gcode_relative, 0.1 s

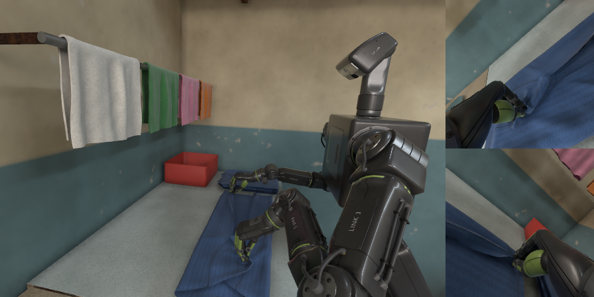R 474 -317 35, 49 2 -87, 87 5 49, 0, tips 16 39 124, 21 51 126, 3 47 125, -13 47 122, -28 49 109. L 335 151 41, 8 0 -100, -100 -5 -8, 0, tips 13 -44 125, 21 -52 126, 2 -49 127, -12 -43 120, -28 -50 109. Base. Camera 273 746 487, 24 -95 -21, -97 -25 4

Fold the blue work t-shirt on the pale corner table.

T1 G91 G1 X1.4 Y-0.1 Z1.5
T2 G91 G1 X3.0 Y0.7 Z5.0
